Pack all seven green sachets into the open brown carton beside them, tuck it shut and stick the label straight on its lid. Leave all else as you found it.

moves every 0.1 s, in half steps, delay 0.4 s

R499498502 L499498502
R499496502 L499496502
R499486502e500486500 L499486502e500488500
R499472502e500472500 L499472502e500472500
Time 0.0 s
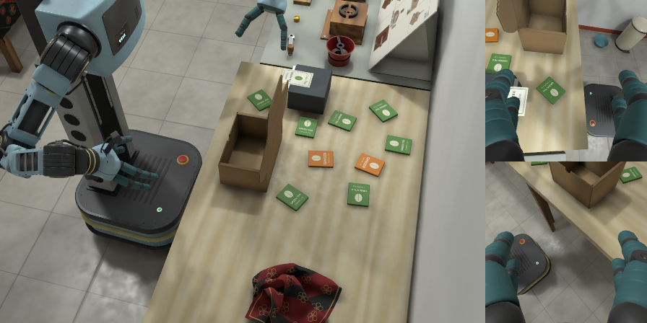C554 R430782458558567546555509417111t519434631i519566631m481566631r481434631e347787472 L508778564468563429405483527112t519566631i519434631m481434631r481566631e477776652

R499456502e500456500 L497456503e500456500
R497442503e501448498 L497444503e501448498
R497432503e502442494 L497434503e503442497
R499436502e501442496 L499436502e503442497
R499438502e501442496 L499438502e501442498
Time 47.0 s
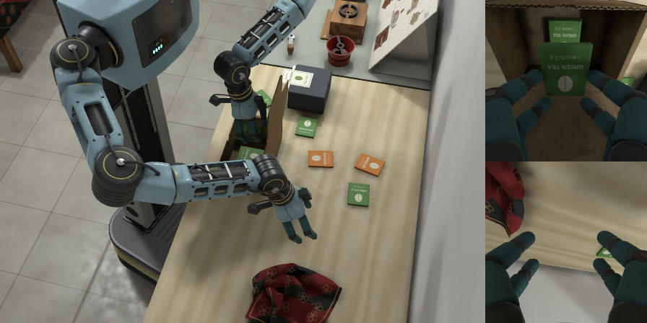C554 R530794422537593503492500600068t519458631i519542631m481542631r481458631e437720406 L503793491522597495525499597048t518531631i519467631m481474631r481526630e539709543

L499502502i500505499
L499518502
L500538500
L499560502502500501500
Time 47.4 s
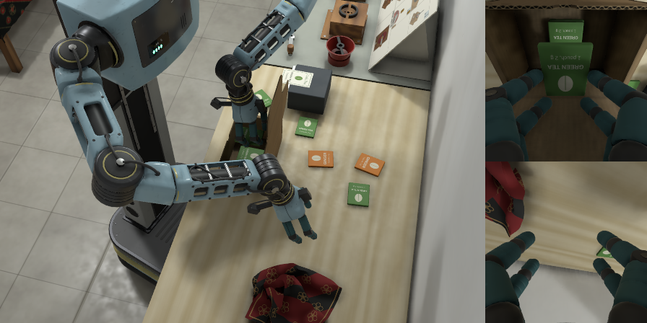C554 R530794422537593503492500600068t519458631i519542631m481542631r481458631e437720406 L503795490522597494526500597048t518531631i519467631m481475630r481525630e539710544

L498572499i500504500m500499500r500501500
L496574502t500498500i500503500
L499568502m500498500r500502500
L497554503t500499500e491526492
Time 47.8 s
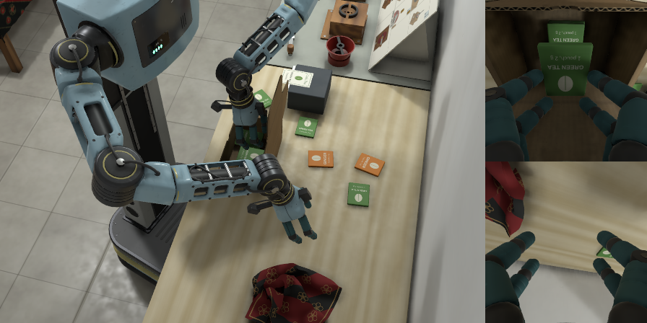C554 R530794422537593503492500600068t519458631i519542631m481542631r481458631e437720406 L503799490522597494526500597048t518531631i519467631m481476631r481524630e539712543

L500540503t500498500r500501500
L499524504t500497500i500505499m500501500r500499500
Lt500496500i500507499m500503500r500497500
hold
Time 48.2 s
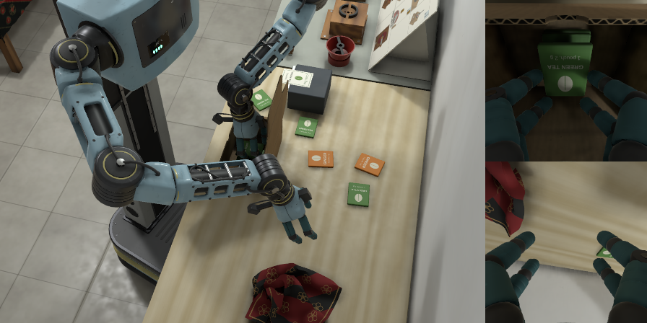C554 R530794422537593503492500600068t519458631i519542631m481542631r481458631e437720406 L503811490521598495526499597048t518531631i519467631m481475631r481525630e537719541

L499500502i500506500
Lt500497499i500504500m500500499r500501500
Li500503500m500499500
Lt500499500i500502500r500501500
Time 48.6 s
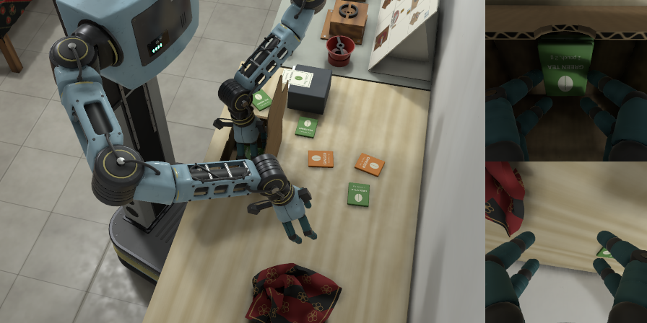C554 R530794422537593503492500600068t519458631i519542631m481542631r481458631e438720406 L503815490521598495526500597048t518531631i519467631m481475631r481525630e536722540

Lt500500501i500501500m500500501r500499500
Lt500503500i500498499m500498500r500501500
Lt500504500i500496500m500496500r500504500
Lt500511499i500489499m500486500r500515500
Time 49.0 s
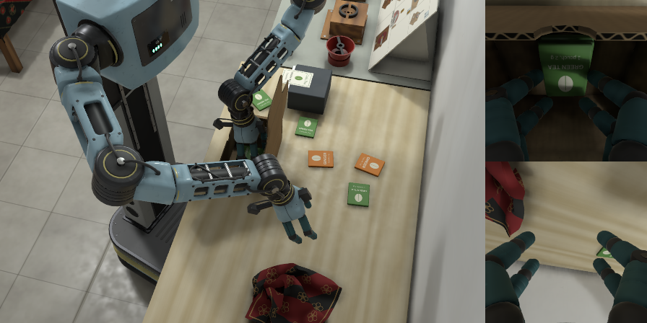C554 R530794422537593503492500600068t519458631i519542631m481542631r481458631e438720406 L503815490521598495526500597047t518531631i519467631m481476630r481524630e536722540

Lt500511500i500489500m500484500r500517501
Lt500507500i500494500
Lt500502500
Li500501500
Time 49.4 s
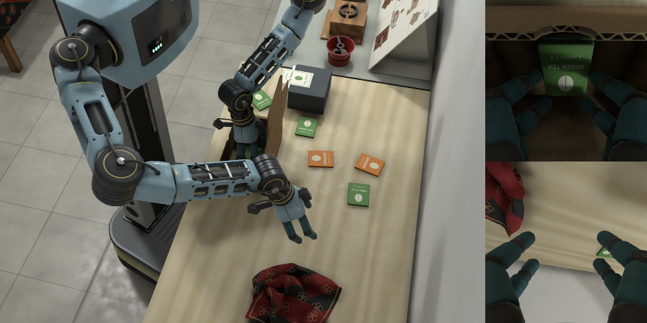C554 R530794422537593503492500600068t519458631i519542631m481542631r481458631e438720406 L503815490521598495526500597053t518534631i519465631m481473631r481526630e536722540

hold
L499488502
L499468502
L500438500
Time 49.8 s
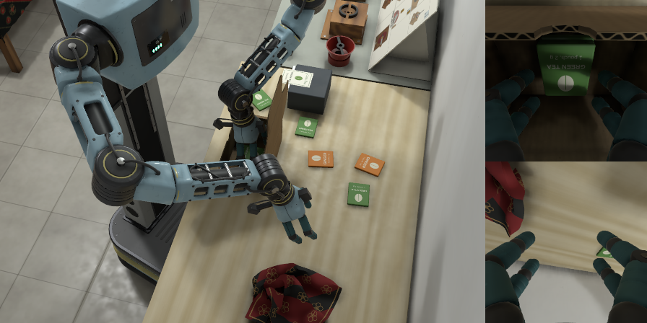C554 R530794422537593503492500600068t519458631i519542631m481542631r481458631e438720406 L503815490521598495526500597069t518543631i519457631m481459631r481541631e536722540

L499410502
L499386502500500497500
L497372503500500494500e512426513
Re502502501 L496364505501502490500e506418508
L492360506502502489500e500416503
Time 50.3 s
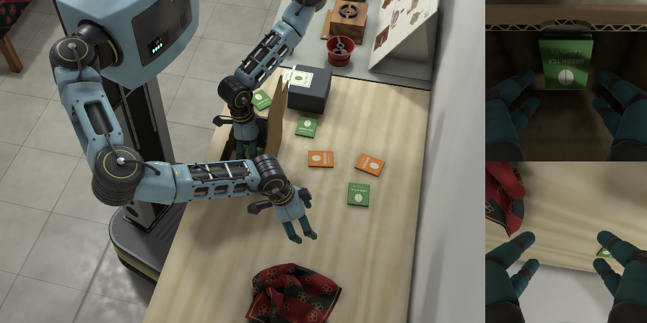C554 R530794422537593503492500600068t519458631i519542631m481542631r481458631e438720406 L503811490521598494526500596069t518542631i519458631m481458631r481541631e537720541

L491360508502502489500
L492360512503502487500
L497362516502504486500
L504362522502506486500
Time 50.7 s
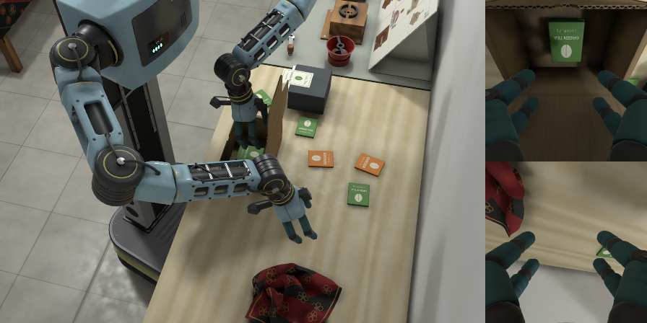C554 R530794422537593503492500600068t519458631i519542631m481542631r481458631e438720406 L503791490523597494527500596069t518542631i519458631m481458631r481541631e539708543

L519366527502506486500
L539374534503508484500
L565394541503510484500e500450588
L590420549503512484500
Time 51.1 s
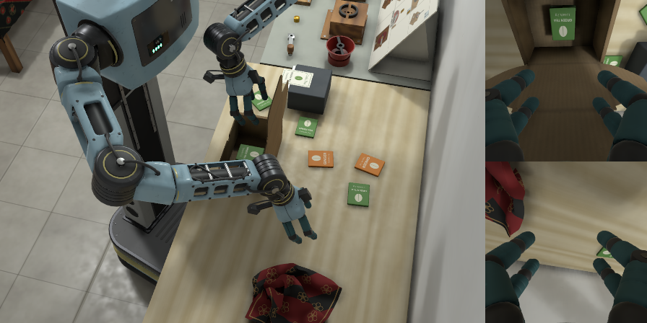C554 R530794422537593503492500600068t519458631i519542631m481542631r481458631e438720406 L502768491530595494528497596069t518542631i519458631m481458631r481542631e539695545

L608450552503512487500
L621478553501512490500
L625506551501512493500
L627528549500512494500
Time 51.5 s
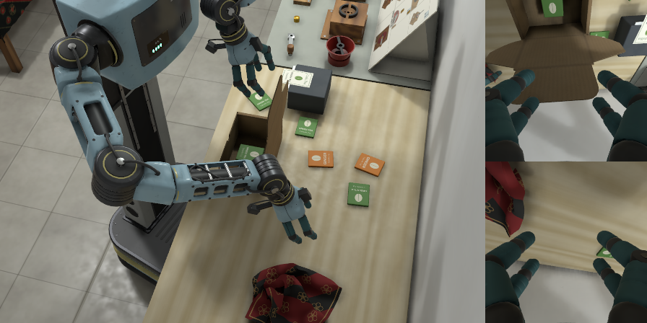C554 R530794422537593504492500600068t519458631i519542631m481542631r481458631e438720406 L507747496537592492532495594069t518542631i519458631m481458631r481542631e539685555

L622548548500512497500
L615562547498514499500
L605578547499514502500
L592592546497516503500e472548574
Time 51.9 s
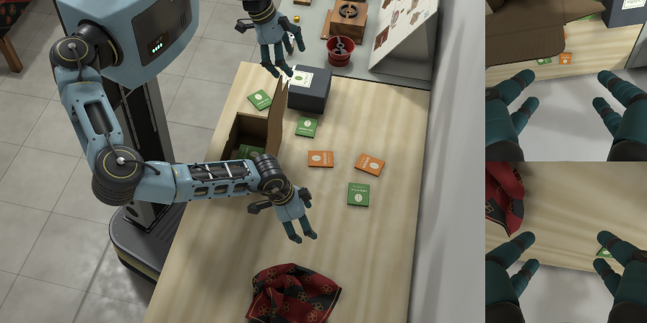C554 R530794422537593503492500600068t519458631i519542631m481542631r481458631e438720406 L526742504541590490539492592069t518542631i519458631m481458631r481542631e540687577

L575604544498516506500
L552612540495516509500
L529608536496516510500
L511592530496514510500
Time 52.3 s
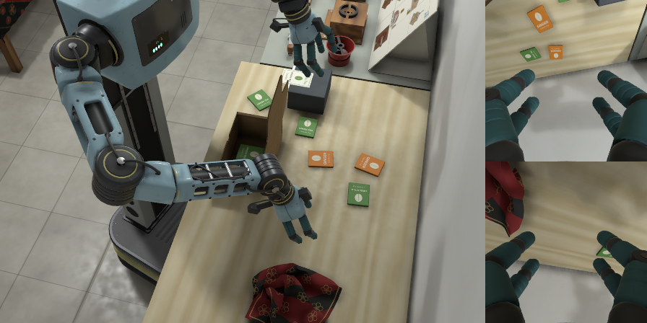C554 R530794422537593503492500600068t519458631i519542631m481542631r481458631e438720406 L546751511540591486546493588069t518542631i519458631m481458631r481542631e537697594

L500566521
L497536513
L496516505499502502500
hold
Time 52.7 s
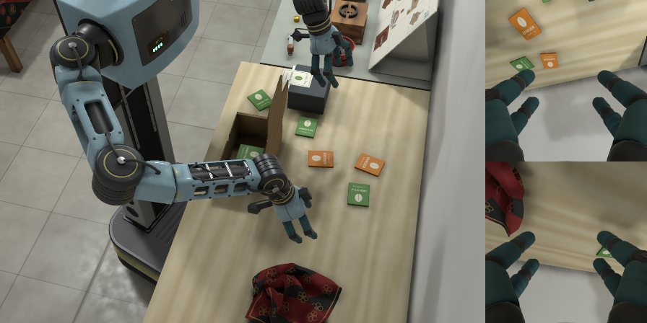C554 R530794422537593503492500600068t519458631i519542631m481542631r481458631e438720406 L556768517534592481554497584069t518542631i519458631m481458631r481542631e533704603

hold
hold
hold
hold
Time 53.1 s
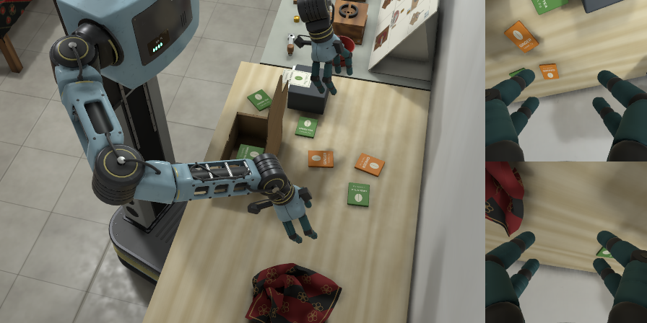C554 R530794422537593503492500600068t519458631i519542631m481542631r481458631e438720406 L556777520530593479558500582069t518542631i519458631m481458631r481542631e531707605

hold
L498498499
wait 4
B499498507
B499493519
B498488532
B497484543
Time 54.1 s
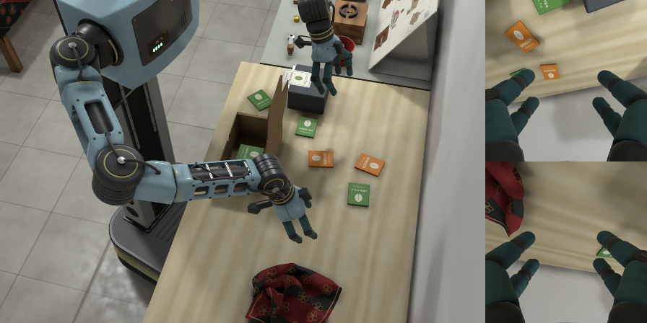C554 R530794422537593503492500600068t519458631i519542631m481542631r481458631e438720406 L556777519530593478558500582069t518542631i519458631m481458631r481542631e531707605

B496480554
B496477563
B496475570
B496473574
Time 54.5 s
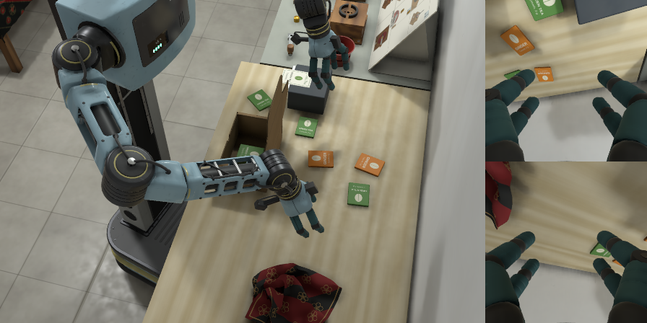C554 R535794427537593506485500599068t519458631i519542631m481542631r481458631e442720404 L554777526531593480552500585069t518542631i519458631m481458631r481542631e525707608

B495472576
B495473576
B496474572
B497476566
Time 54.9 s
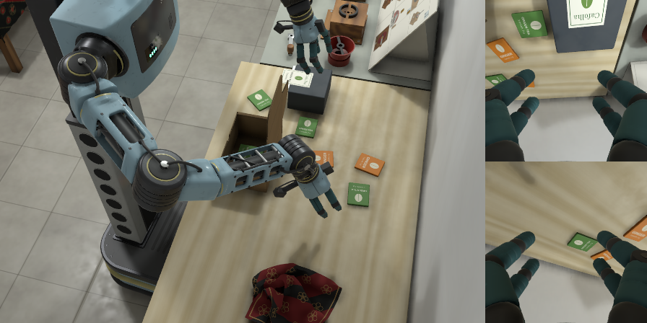C554 R543794439536593512469500595068t519458631i519542631m481542631r481458631e458720402 L547777540534593486537500593069t518542631i519458631m481458631r481542631e502707618

B497479559
B497483549
B497487537
B498491525
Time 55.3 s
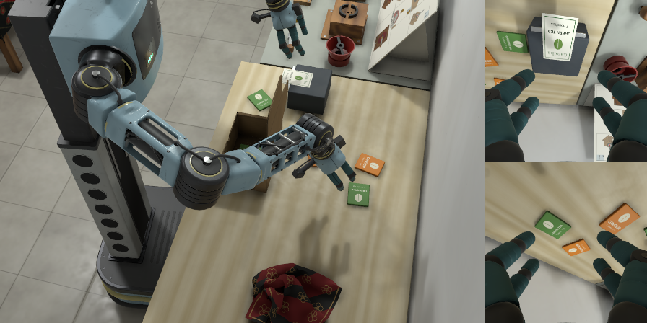C554 R553794460532593520446500584068t519458631i519542631m481542631r481458631e477720403 L531777559537593495513500599069t518542631i519458631m481458631r481542631e472707623

B499495512
hold
hold
hold
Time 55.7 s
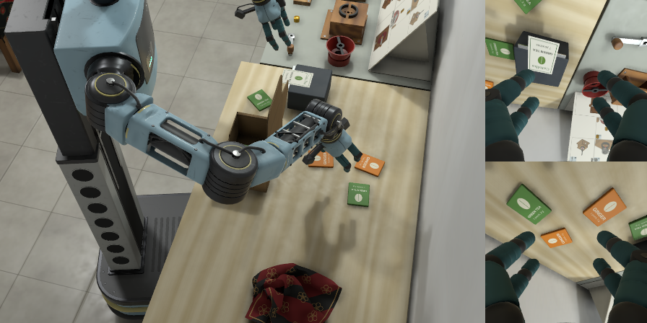C554 R556794472529593524436500577068t519458631i519542631m481542631r481458631e490720406 L522777567537593500501500600069t518542631i519458631m481458631r481542631e452707623

hold
hold
R507506492500514500500t500493500i500507500m500507500r500493500 L489516488499490502500t500507500i500493500m500493500r500508500
R515516486500530500500 L480538474499480504500
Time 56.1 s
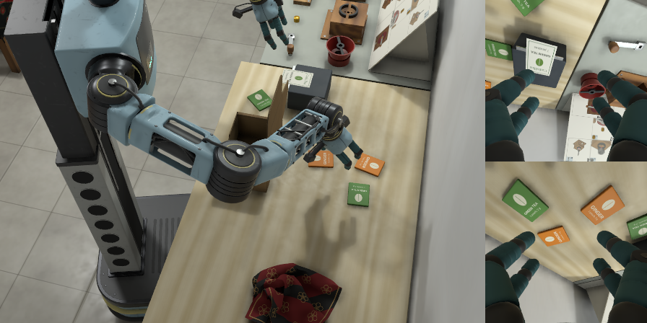C554 R557794474528593525434500575068t519458631i519542631m481542631r481458631e492720406 L520777568537593500498500600069t518542631i519458631m481458631r481542631e449707622

R526528480500550500500 L466566460496470507500
R532536472500562497500 L457584449496462507500
R536542465500572497500 L445596444498454509500
R538542459500574497500 L437598442498452509500m500499500
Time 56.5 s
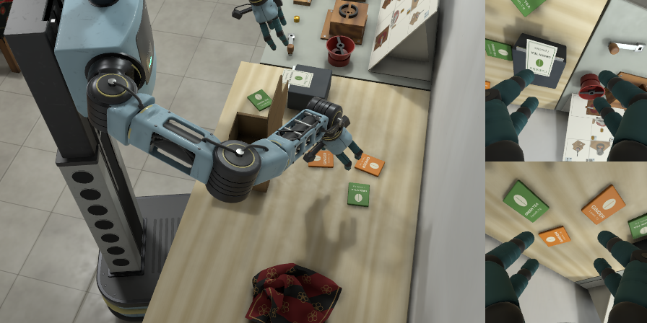C554 R557795473529593524437500578073t519455631i519544632m481544631r481456631e492720406 L520778567537593501496501600074t518545631i519455631m481456631r481544632e450707622

R540542458501576496500 L438596443499452507500e566550454
R540540460501572496500 L448590450499454504500e559554451
R535540469501562496500 L469580462500460503500e551550451
R527538478498548496500 L487566475502470501500e538542459
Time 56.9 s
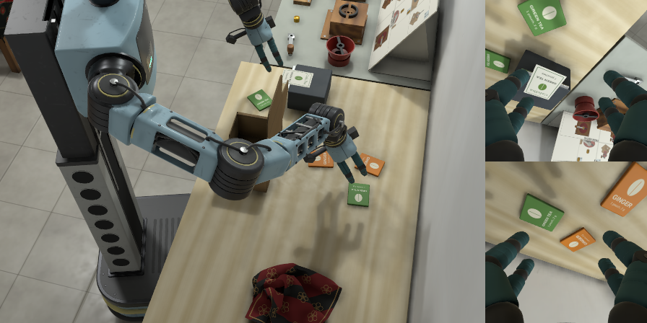C554 R563801468536593512468500595081t519451631i519549631m481548631r481451631e493723409 L513792559531595507474501596082t518549631i519451631m481452631r481549631e459711618

R516528488500530497500 L498542487500482500500e524524473
R507514495498516499500 L500522494e513510485
Le504502495
hold
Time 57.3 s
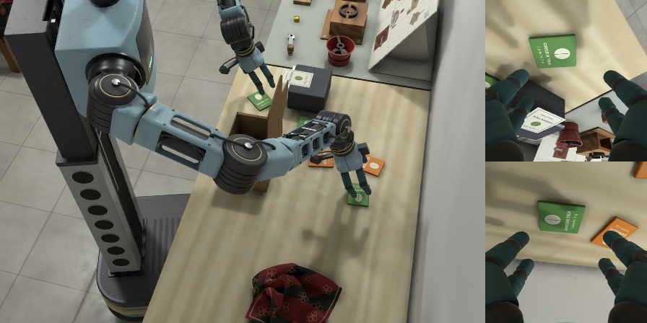C554 R570808462539592498506499600081t519451631i519549631m481548631r481451631e494727416 L505807552526596515450500587082t518549631i519451631m481451631r481549631e469720610

hold
L498498499
L503508500
L511526499500498500500
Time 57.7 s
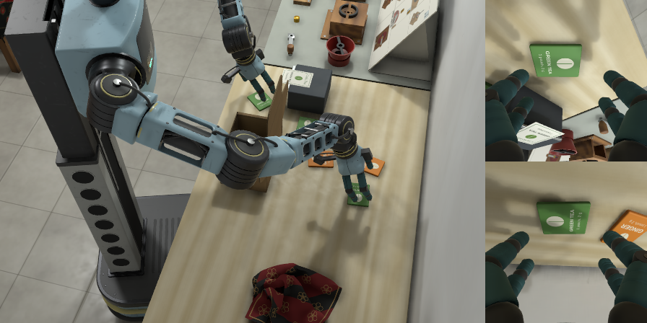C554 R571811461539592494516500599081t519451631i519549631m481548631r481451631e495729420 L505811551525596516445500584082t518549631i519451631m481451631r481549631e472723607

L517540499
L518542497
L515540498
L513536498
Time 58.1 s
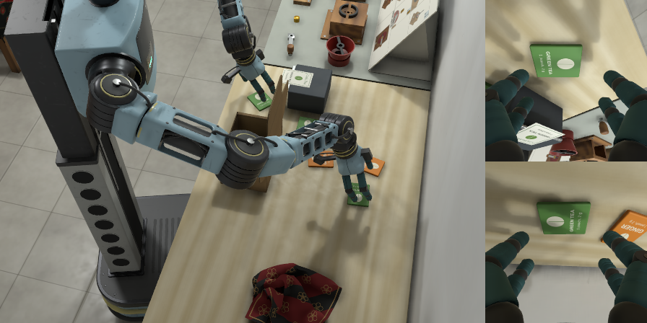C554 R571811461539592494516500599081t519451631i519549631m481548631r481451631e495729420 L506812551525596516445500584082t518549631i519451631m481451631r481549631e472723607

L510530498
hold
hold
hold
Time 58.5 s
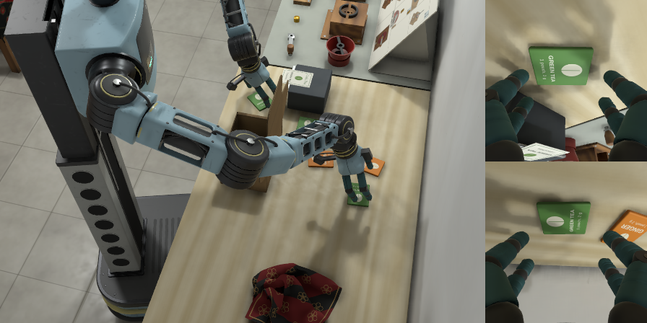C554 R571811461539592494516500599081t519451631i519549631m481548631r481451631e495729420 L509819551524596517445500583082t518549631i519451631m481451631r481549631e474726604

hold
Lt500488500i500512500m500512500r500489500
hold
Lt500488500r500489500
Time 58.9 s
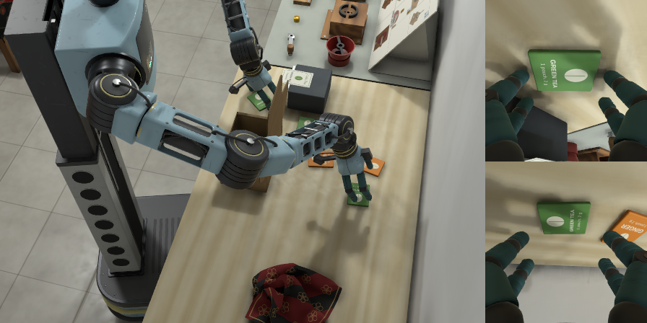C554 R571811461539592494516500599081t519451631i519549631m481548631r481451631e495729420 L510822551525596516445500583082t518549631i519451631m481451631r481549631e474728602

Lt501495500i500505500r500496499
Lt501499500i500502500m500501500
Lt500496500i500506500m500504500r500497500
L494494500r500497500
L492480501t500495500i500507500m500505500r500496500
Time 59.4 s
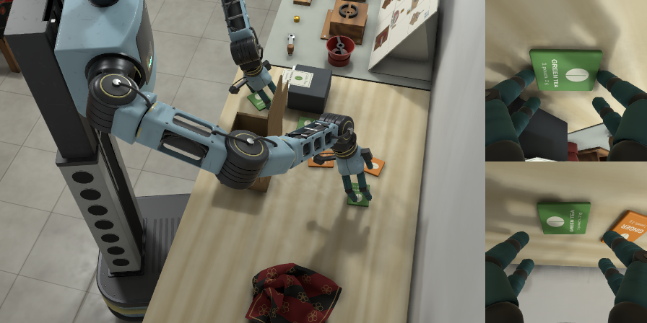C554 R571811461539592494516500599081t519451631i519549631m481548631r481451631e495729420 L510822550525596516445500583067t518541631i519458631m481461631r481540632e474728602

L486458501500502500500i500508500m500504500r500497500
L477436499499510502500
L475418483500520503500
L475406459500530503500e508456507
L478404431500538503500
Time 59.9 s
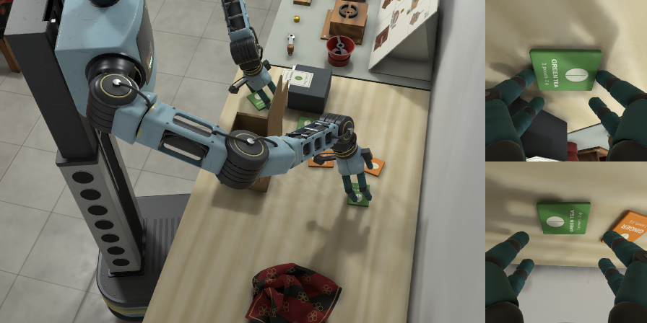C554 R571811461539592494516500599081t519451631i519549631m481548631r481451631e495729420 L510821551524596516445500583065t518540631i519458631m481466631r481536631e474728603

L478408409502542504500
L479420394503542503500
L475432385502542501500
L475446377500542500500
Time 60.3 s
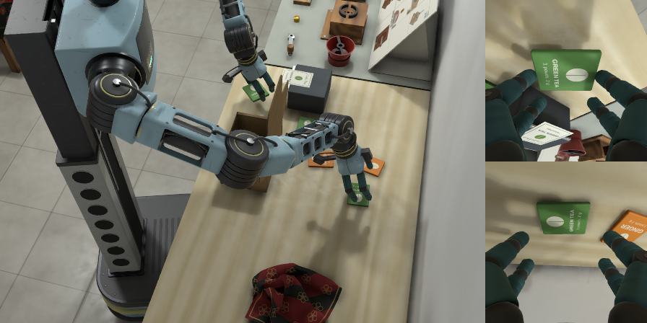C554 R571811461539592493516500599081t519451631i519549631m481548631r481451631e495729420 L506809548525596513453500588064t518540631i519460631m481468631r481534631e473722606

L473458373499542502500e559494408
L478472367499542502500e557496398
L488484365497542500500e549500392
L498496368498542499500
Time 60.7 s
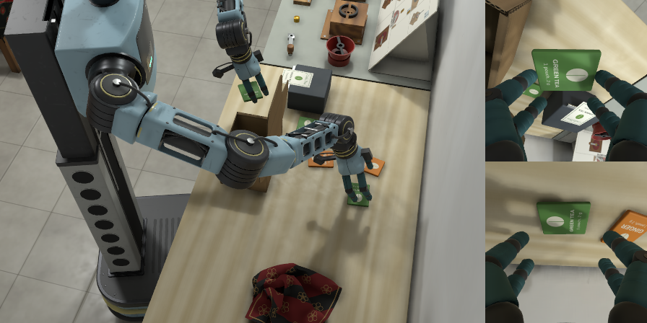C554 R571811461539592494516500599081t519451631i519549631m481548631r481451631e495729420 L503795532526596508475499597063t518539631i519461631m481468631r481534631e480718599

L510510376497542497500
L516520400497538497500
R497498500 L516528429495532496500
L510526461495524496500
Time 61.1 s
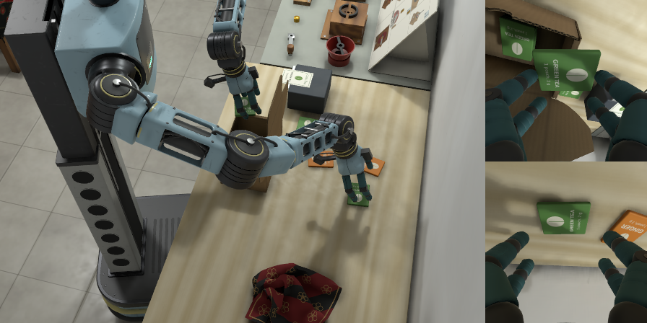C554 R571811461539592494516500599081t519451631i519549631m481548631r481451631e495729420 L500790510527596502498499600062t518539631i519461631m481468631r481534631e490717583

L506518484
hold
Lt500494500i501506500m500502500r500497500
hold
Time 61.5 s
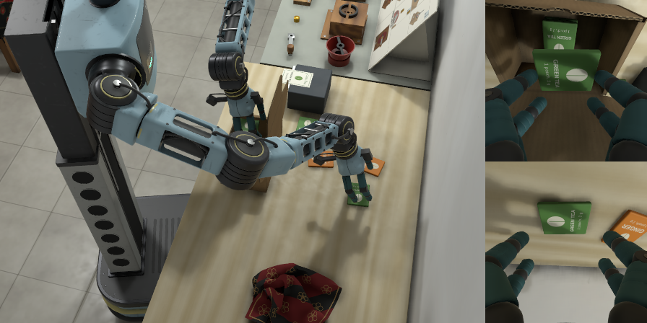C554 R571811461539592494516500599081t519451631i519549631m481548631r481451631e495729420 L502792492528596495520499598062t518539631i519461631m481468631r481534631e493719568

hold
Lt500497500i501505500m500500499r500500499
Li501504500m500499500r500502500
L497500503t500498500i501504500m500498500
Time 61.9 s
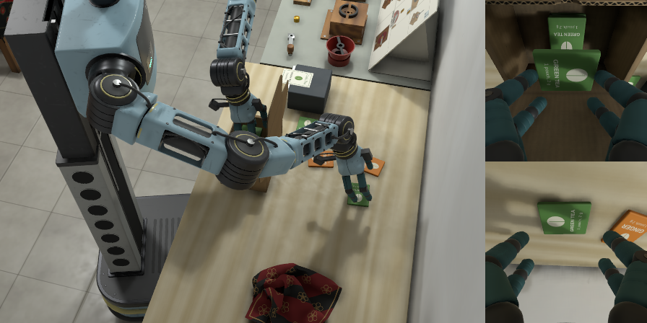C554 R571811461539592494516500599081t519451631i519549631m481548631r481451631e495729420 L503795490528596492526500597061t518539631i519461631m481468631r481534631e493721567

Li501503499m500498500r500503500
Lt500499500i501503500m500498500
Li501503500m500498500
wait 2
R508516497 L496524502t500497500i501506500m500502500r500498500
